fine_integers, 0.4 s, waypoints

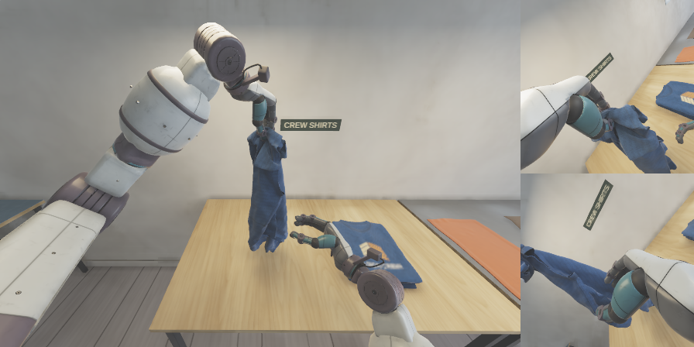R 559 -128 334, 36 93 0, 93 -36 -9, 56, tips 22 20 153, 30 96 154, 6 96 154. L 671 -13 619, 15 -8 -98, -85 50 -17, 3, tips 23 -49 151, 30 -73 154, 6 -73 153. Base. Head 0 28. Camera 130 0 769, 88 0 -47, 0 -100 0
55919,-12797,33405,-15010,-9324,-14142,5598,2161,1959,15310,2970,9577,15439,610,9618,15411,67097,-1331,61944,-15123,26383,-2249,347,2344,-4923,15145,2978,-7318,15386,584,-7300,15334,0,0,0,4,4903

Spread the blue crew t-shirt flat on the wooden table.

55979,-12329,32785,-14804,-8707,-14081,5187,2162,2292,15318,2971,9379,15456,608,9566,15452,67090,-1309,61988,-15113,26388,-2262,0,2399,-6898,14343,2960,-5851,14860,661,-6783,15090,3,16,-1,4,4887
